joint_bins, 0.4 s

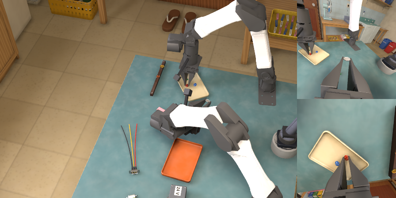R joints -2 15 112 53 90 99, 388 -269 17, 0 1 -100, 98 -20 0, 12. L joints 33 39 86 64 16 82, 301 -68 142, -56 -78 -27, -81 58 2, 19. Camera 296 1124 1530, 12 -64 -76, -99 -14 -4

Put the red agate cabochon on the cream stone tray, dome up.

128 129 128 127 127 128 54 128 128 128 128 128 128 58
